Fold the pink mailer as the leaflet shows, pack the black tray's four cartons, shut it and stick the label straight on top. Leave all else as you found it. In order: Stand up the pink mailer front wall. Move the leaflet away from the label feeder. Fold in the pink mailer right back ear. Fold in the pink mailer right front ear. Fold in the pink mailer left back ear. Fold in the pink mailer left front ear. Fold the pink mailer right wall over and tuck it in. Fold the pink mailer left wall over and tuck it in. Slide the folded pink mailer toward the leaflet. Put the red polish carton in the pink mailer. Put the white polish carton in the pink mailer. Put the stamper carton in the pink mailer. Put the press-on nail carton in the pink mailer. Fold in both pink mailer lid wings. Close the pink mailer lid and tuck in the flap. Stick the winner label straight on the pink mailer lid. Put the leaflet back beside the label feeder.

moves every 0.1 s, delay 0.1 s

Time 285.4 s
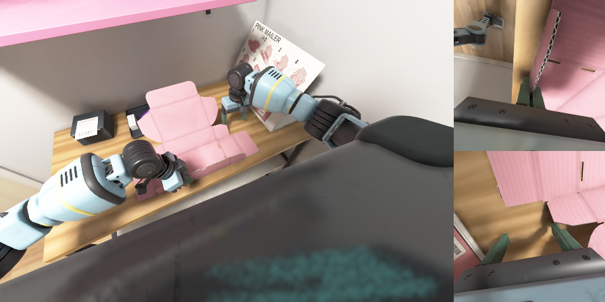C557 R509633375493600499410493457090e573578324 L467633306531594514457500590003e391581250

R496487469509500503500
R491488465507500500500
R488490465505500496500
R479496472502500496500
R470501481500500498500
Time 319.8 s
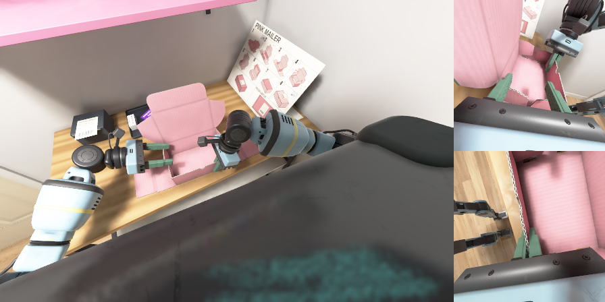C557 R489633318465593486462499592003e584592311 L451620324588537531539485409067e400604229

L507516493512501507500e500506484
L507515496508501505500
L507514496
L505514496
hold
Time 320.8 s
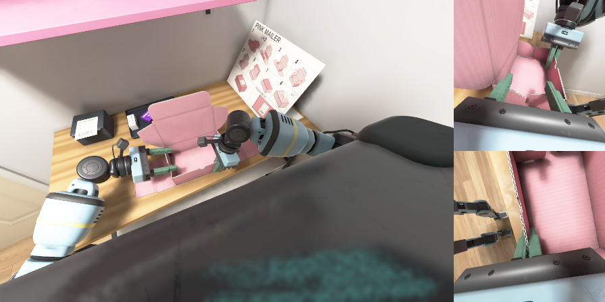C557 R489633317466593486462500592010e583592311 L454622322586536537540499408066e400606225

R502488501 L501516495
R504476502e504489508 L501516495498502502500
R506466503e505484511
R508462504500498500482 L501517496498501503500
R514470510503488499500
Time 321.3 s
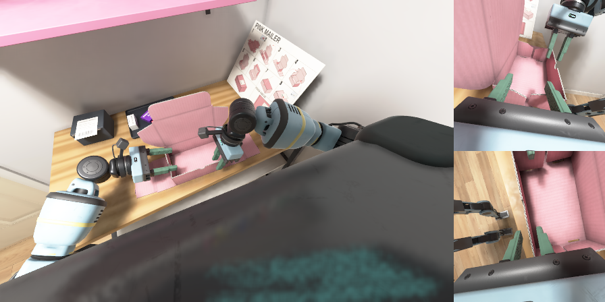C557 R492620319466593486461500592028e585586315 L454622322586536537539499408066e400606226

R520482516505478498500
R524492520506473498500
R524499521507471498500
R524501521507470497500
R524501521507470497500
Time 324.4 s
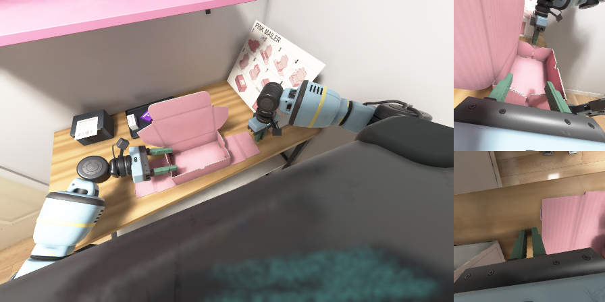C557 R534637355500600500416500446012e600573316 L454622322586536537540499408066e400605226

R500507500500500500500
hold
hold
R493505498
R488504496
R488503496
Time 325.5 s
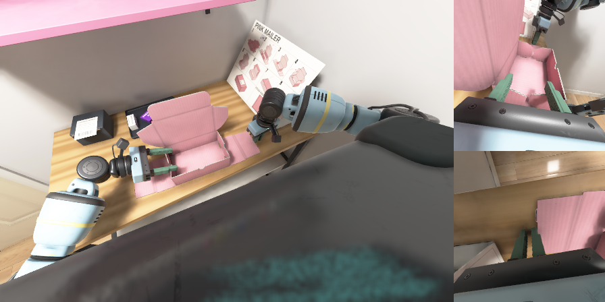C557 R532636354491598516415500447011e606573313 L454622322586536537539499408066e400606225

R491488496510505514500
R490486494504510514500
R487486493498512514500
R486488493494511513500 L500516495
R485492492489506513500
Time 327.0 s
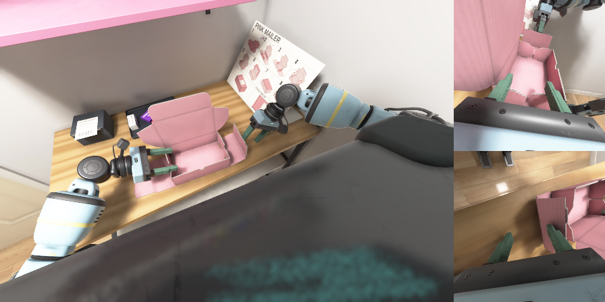C557 R521627346447582478424442469069e610573310 L454622322586536537539500408067e400606225

R476490490495499510500
R472493489496499510500
R471497488496500510500
R471500488497500506500
R473502489499499501495
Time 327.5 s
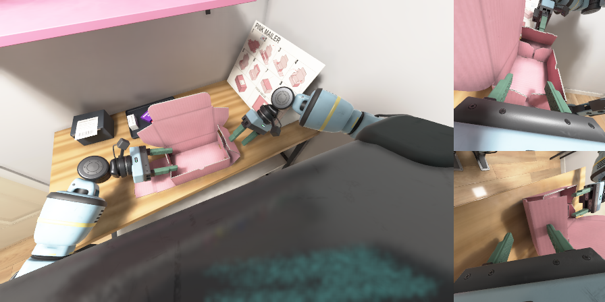C557 R507623340433569473436428474070e605579310 L454622322586536537539500408066e400606225

R474501490502499496500e485501510
R476501490503500492490
R478502490504500488500
R481506492506500486500
R488507498511501487500
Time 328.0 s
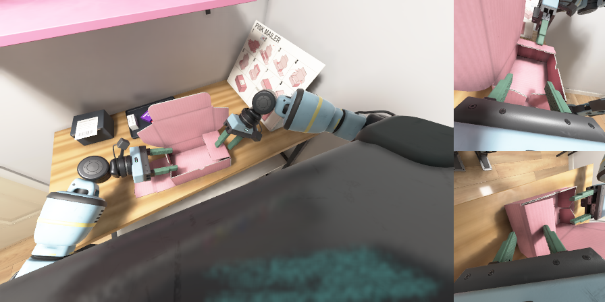C557 R494623335445580477426440469055e595579316 L454622322586536537539500408066e400606225

R495507502514503489500
R499506504515504490500
R499507505516504490492
R498508506517503491500
R498508506517503492500
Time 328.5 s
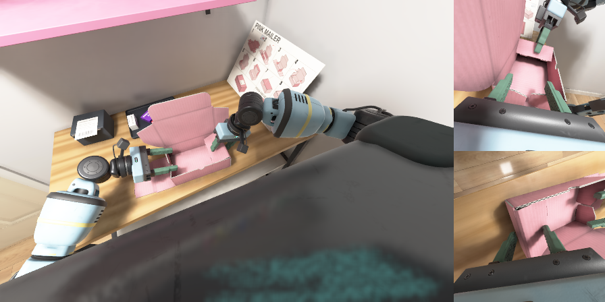C557 R493626336460592506415466460047e591578319 L454622322586536537539500408066e400606226

R498508506517504492500
R498509507518504492493
R499512509522505491500
R499513510525506491492
R499511510522504496500e489510497
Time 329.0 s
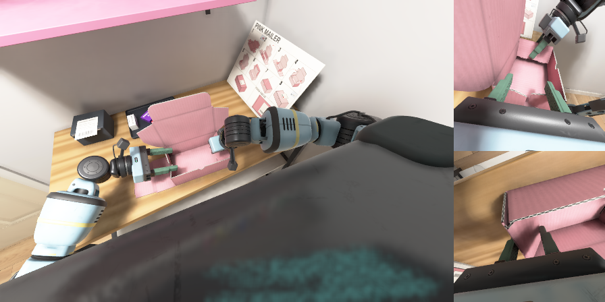C557 R493631340478587545408496461033e582583319 L454622322586536537539500408066e400606226

R499508510515501502485
R503505508508500502500
R504503504502499501490
R505503504500500500490
R505502504501500500492
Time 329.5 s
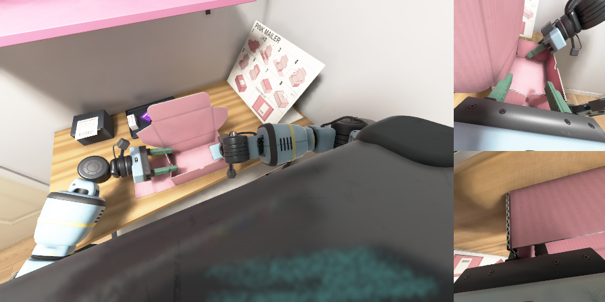C557 R494633342477579556407500462015e584584318 L454622322586536537539500408067e400606226

R504502504501500500493
R502502503501500500494
R502502503501500500495
R502502503501500500495
hold
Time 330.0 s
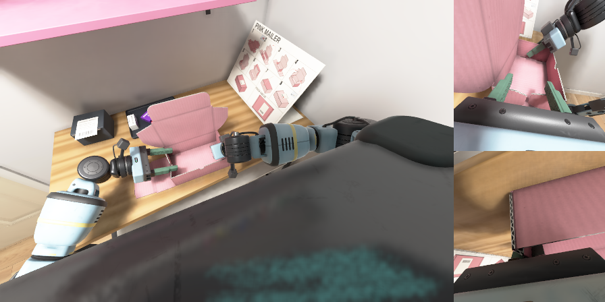C557 R495633343476579557408500462009e585584317 L454622322586536537539500408067e400606226

hold
hold
hold
hold
hold
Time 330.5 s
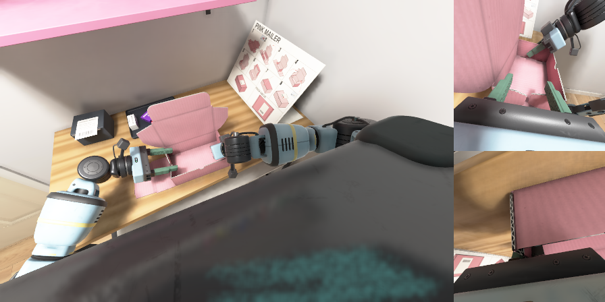C557 R495633343477579557408500462008e584584317 L454622322586536537539500408066e400606226

hold
hold
R501508503500500500508
R501513503
R502516503500500500508
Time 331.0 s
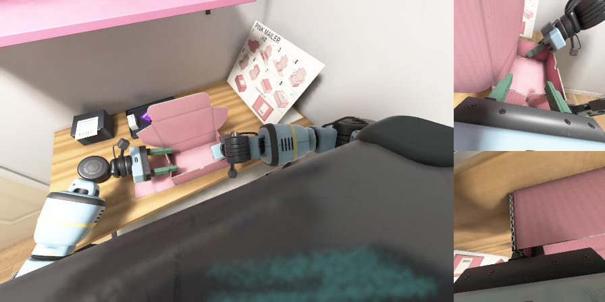C557 R494633343476579557408500462009e584585318 L454623322586536537540500408066e400606226

R502518503
R502519503500500500508
R502519503
hold
R501518503
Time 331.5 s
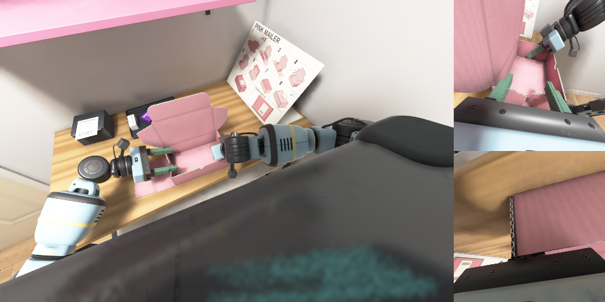C557 R494635343477580555408500462010e584585317 L454623322586536537540499408066e400606226

R501518503502500500500
hold
hold
R501511504503500499490 L505513495
R501506504503501498500 L509508494
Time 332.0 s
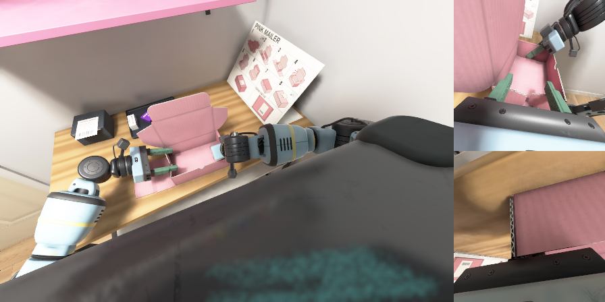C557 R495634343478580556408501462009e584585317 L455622322586536537540499408067e400606226

R501505504 L506499495
L498489496500502503460
L488482496504505507460
L479485493506509513460
R501505503 L472493489509513518460
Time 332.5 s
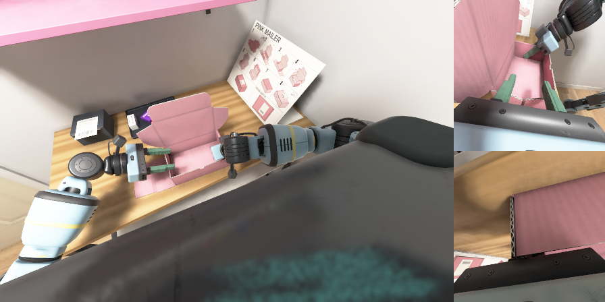C557 R495634342478580556408501462009e584585317 L451616319583545532533507406040e395601226

L468499486511515521472
L467501485511515522500
L468501485511515522500
L468502486511516522500
L469503486510517522500
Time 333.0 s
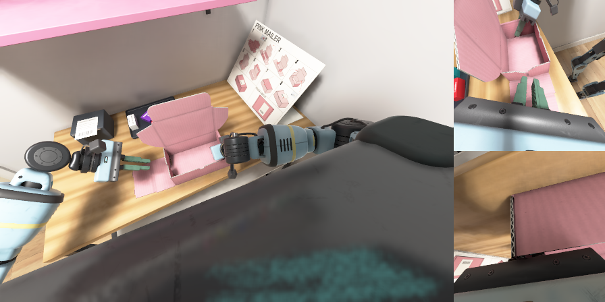C557 R495634342478580556408501462009e584585317 L433616311567571523496534406012e383591224

L472505488509518521500
L476508491508520520500
L481512493506522519500
L484515495503523518500
L487518497501524517500
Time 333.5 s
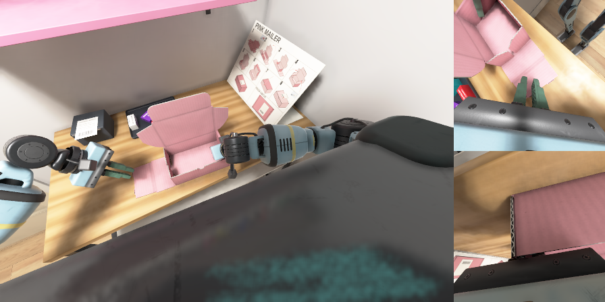C557 R495634342478580556408501462009e584585317 L420620306543589511447536423012e379584226

L489518498501524517500
L489518498502524517500
L489518497502524517500
L489517497501523516500
L489517498501523516500
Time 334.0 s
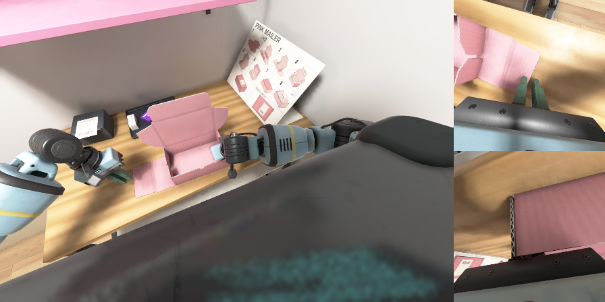C557 R495634342478580556408501462009e584585317 L414630304515599500410514458012e380582232

L491514499501519513500
L494510499500513509500
L497505499500506505500
L499502500
L499501500500500500500
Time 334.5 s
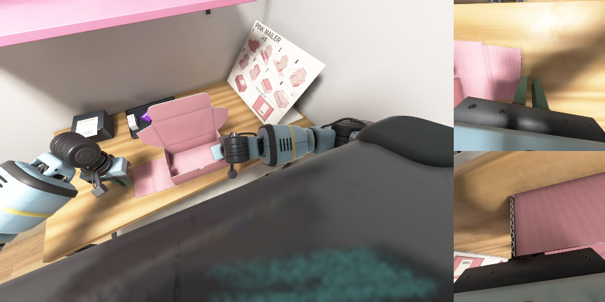C557 R495634342478580556408501462009e584585317 L411634303500600499402500478012e380581233

hold
hold
hold
L498506501
L495511502
L496513502
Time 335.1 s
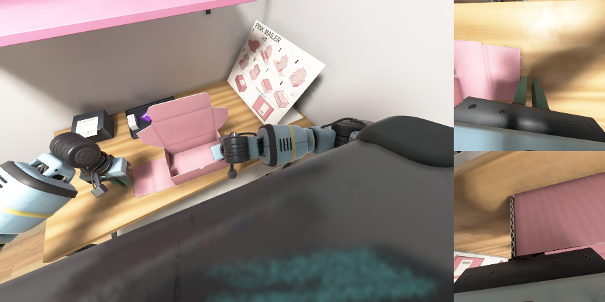C557 R495634342478580556408501462009e584585317 L410635303500600499402500478012e380582233

L499512501
hold
hold
hold
L508504503
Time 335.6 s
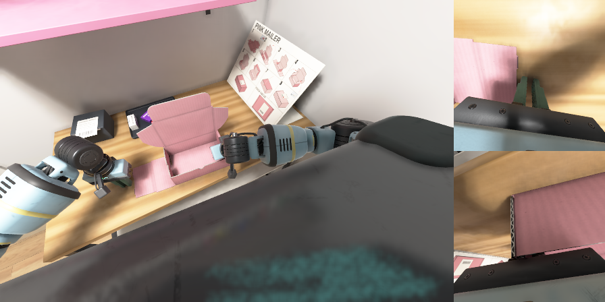C557 R495634343478580556407501462009e584585317 L409638304500600499402500478012e381582233

L514502505
L513502505500501499500
L506501503502501499500
L506499503509501499500e494499490
L506496503515500500500
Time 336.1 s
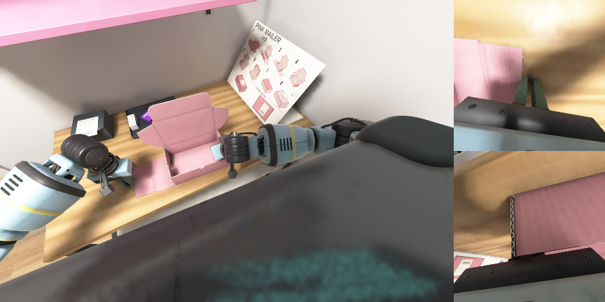C557 R495634343478580556407501462009e584585317 L412638305498600502402499478010e381583233

L506492502518500501500
L507489502519499501500
L509487503517494497500
L511486503513490493500
L513486503509488489500
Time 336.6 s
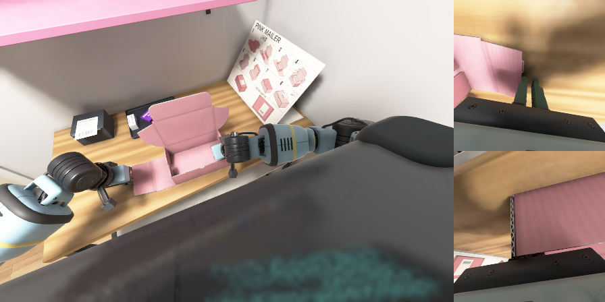C557 R495634343478580556407501462009e584585317 L413633305496595532404506471010e377583221

L514487503505489486500
L514492503501495483500
L514498502497501481516
L513505501494505482500
L511508500492508485532
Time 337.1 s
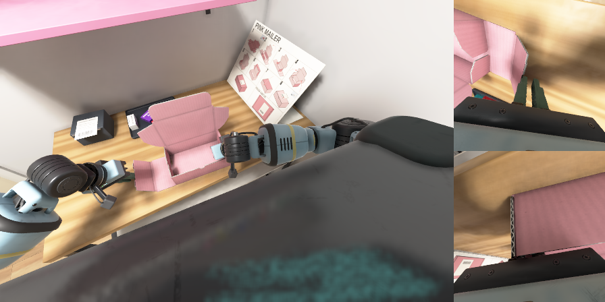C557 R495634343478580556407501462009e584585317 L419628306518592534413532461019e377584219

L508508498491509486500
L505505497490508486521
L504500498494505488500
L505494501499503489513
L509490503503501489500
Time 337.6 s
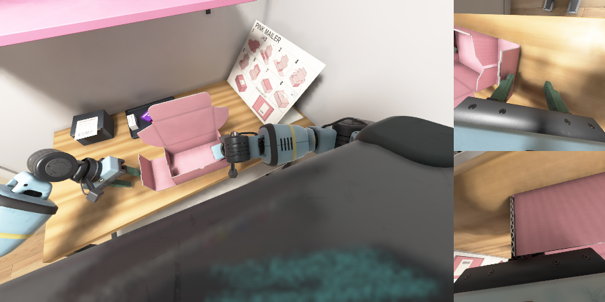C557 R495634343478580556408501462009e584585317 L422630305544588518419548466068e378584221

L514488505505500488500
L518488507505500488500e502503500
L523489510504500489500
L527493511504500490500
L528497512504500490500
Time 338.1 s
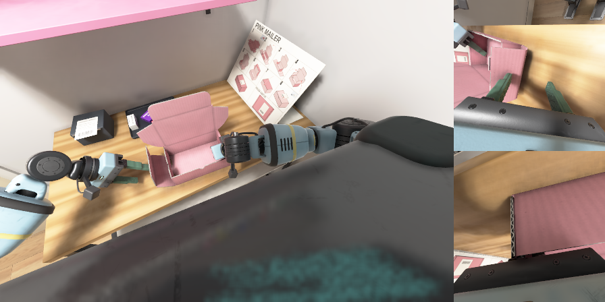C557 R495634343478580556408501462009e584585317 L432624309562575525431566471070e380588221

L528500511502501494500
L527501511500501499495
L525500510499500504500
L523500509497500508487
L521503508495501511500
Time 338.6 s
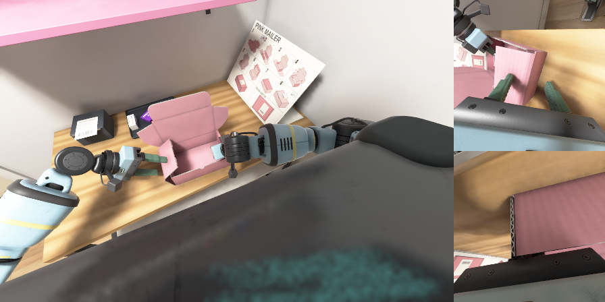C557 R495634343478580556408501462009e584585317 L446622315565572527434570473059e386591230

L519506508494500514497
L510507506498498517500
L503506504502497518500
L498506503504496518500
L497506504504496518494
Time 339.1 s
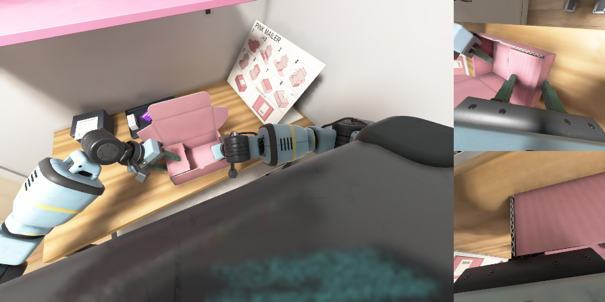C557 R495634343478580556408501462009e584585317 L453625318541588526418547469053e390588241

L497508505505497517500
L497508506507497517500
L496508505507496518500
L496509505507495518493
L495512506509495522500
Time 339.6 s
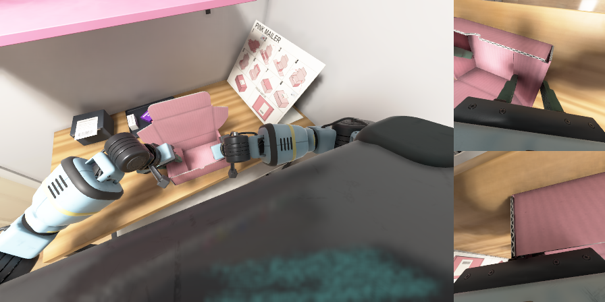C557 R495634343478580556408501462009e584585317 L451628321507592538408521466041e394589246

L494513508511495525493
L493511507512496519500e510504506
L493508506512498509484
L491505503508499503500
L492504500502500501490
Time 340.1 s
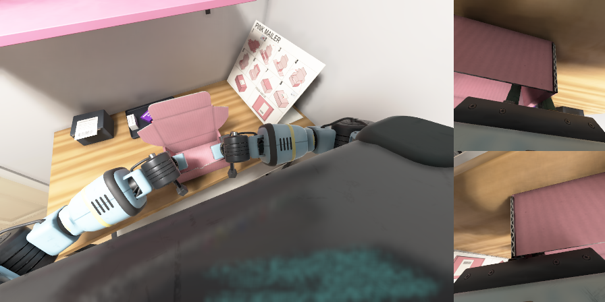C557 R495634343479580556407501463009e584585317 L448632323478580556407501462024e398591247

L491505500499500501490
L491504500499499501490
L493505500499499502491
L494505500499499502492
L496505501498499501494
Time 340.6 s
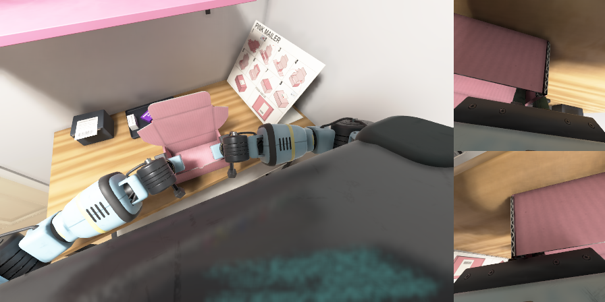C557 R495634343479580556407501463009e583585317 L446632323478579558407502463010e396591246

L497505501498499500495
L497505501499500500495
hold
hold
L497505501499499499500
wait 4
L497511501499499499508
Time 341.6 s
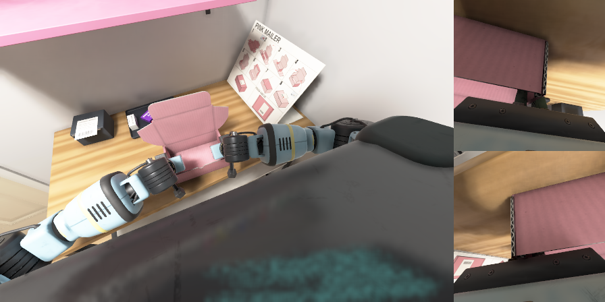C557 R495634343479580556407501463009e583585317 L446632323477579557407500463009e396591246

L497517501
L497518500499499499508
L498516500
L497516500
L497517501
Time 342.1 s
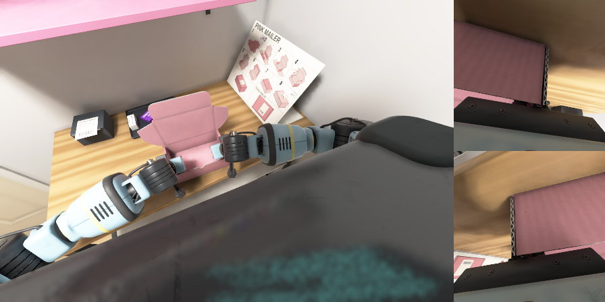C557 R495635343479580556407502463009e583585317 L446635323478580556407501462010e397592246

hold
L497516501
hold
hold
R500502501504499500506 L498510501502500501506
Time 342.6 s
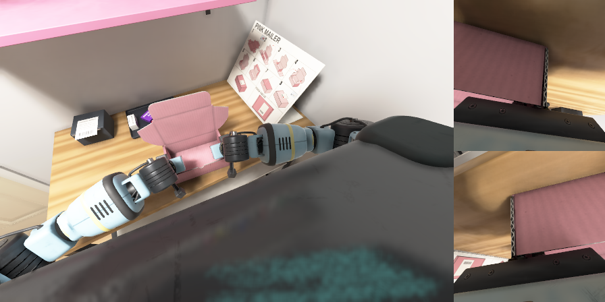C557 R495635343479581556407502463009e583585317 L446635323478581555407501462010e397592246

R500499500 L499504501e499500499
R500497500503499500500 L500498501e499498501
R500495500 L500494501e500498501
R500496500 L501494501e500498501
hold
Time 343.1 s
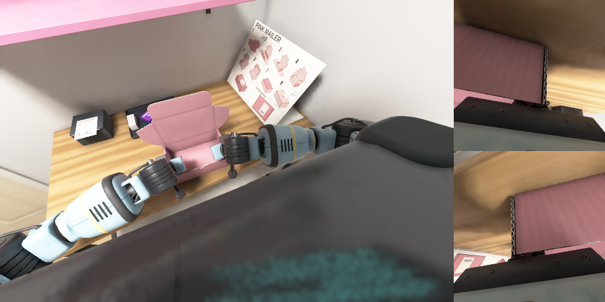C557 R495632343478579558407502463010e584585317 L446633322477579557407500463009e397591246

hold
hold
B501501496
L501500500500499500506 B503504486
B506509471
R499502499 B509513457
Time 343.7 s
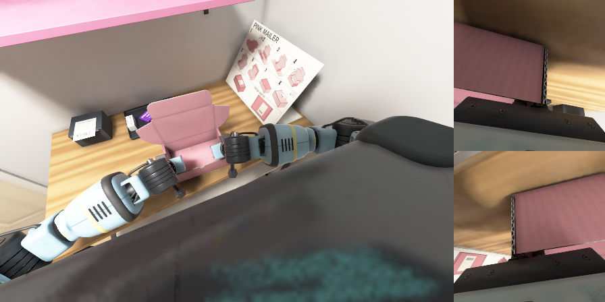C557 R495632343478579558407502463009e585585316 L446633322477579557407500462009e396591248

B512516445
B514518437
B515519431
B515519431
B514519433
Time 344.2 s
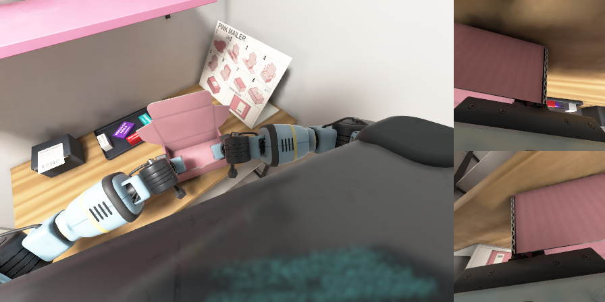C557 R495632343478579558407502463009e586585315 L446633322477579557407500463009e397591250

B513517439
B511515448
L501500501 B509512460
B505507474
B502503489
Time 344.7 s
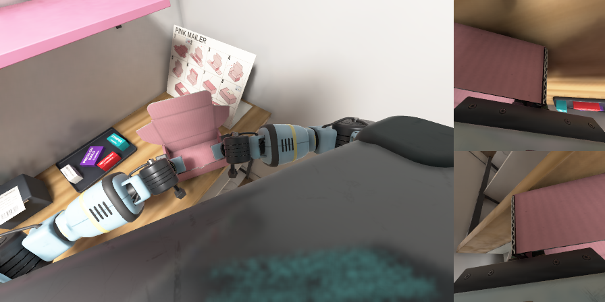C557 R495633343478579558407502463009e585585316 L447633322477579557407500463009e397591247

hold
hold
hold
hold
R500504499500500499490 L500503500500499499490
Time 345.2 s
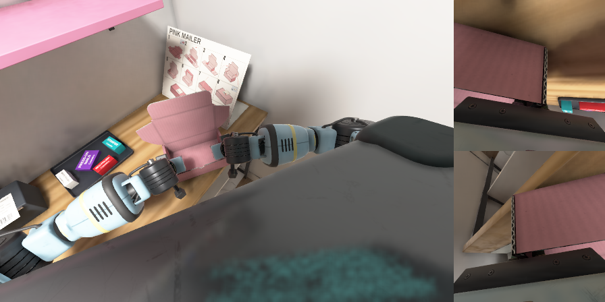C557 R495633343478579558407502463009e584585317 L446633322477579557407500463009e397591246

R500507499 L500506500
R500506499 L500505500
R500504499501500499515 L500503501500500500515
hold
hold
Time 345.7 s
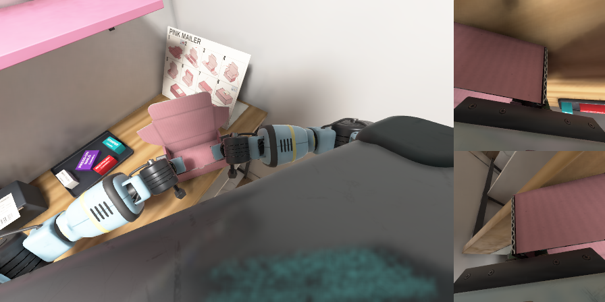C557 R495634343479579557407502462024e584585317 L446634323478579556407500463024e397591246

L500503500
hold
R500504499501500500500
R500502499 L500501499
R501493496 L501492496
R502481492 L502480493
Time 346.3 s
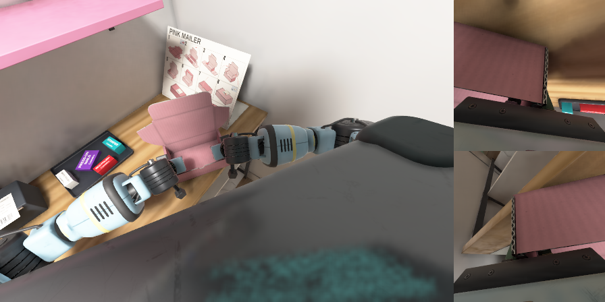C557 R495633342479580557408502462024e584585316 L447634322478580556407500463024e397591246

R504467489 L503467490
R506460487501500500506e503486508 L503460487500500500519e494487507
R508458489500496500500 L497461485498500499500e490484505
R511462494500491500500 L488467484494500498500
R516471504500482499500 L473481483488500495500
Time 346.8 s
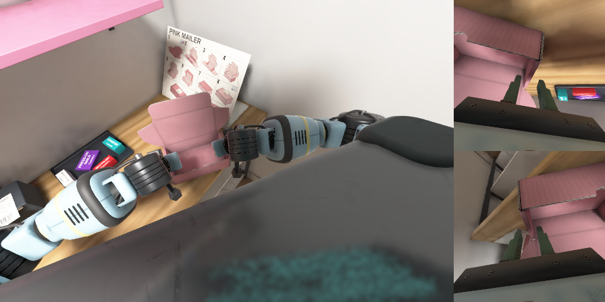C557 R499614336476579557409502458030e589577320 L446615315478581555407501463043e392585247

R520482512500474498500 L459496483484501493500
R522485517500470499500 L451501486483504494500
R522485516499470499500 L450503491483508495500
R522485516500471499500 L448503499486516497500e475476478
R521486517500472500500e530469484 L447504506489523499500
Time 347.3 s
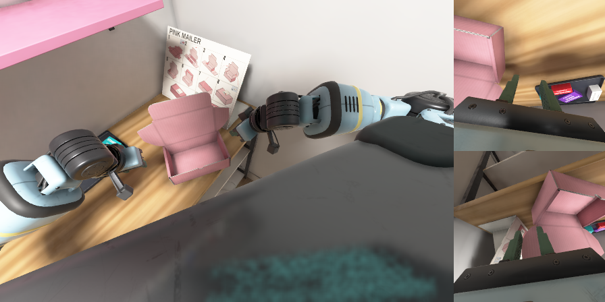C557 R510604343453580538441504419030e614559312 L423613308491595530404500472043e377575234

R520487516500473500500e521474488 L450504511492527500500
R519487515500474499500 L455504515494529500500
R514489514500474499500 L457504516495531501500
R505488515501472499500 L455502517496532501500
R490492514500470499500 L460504515496528501500
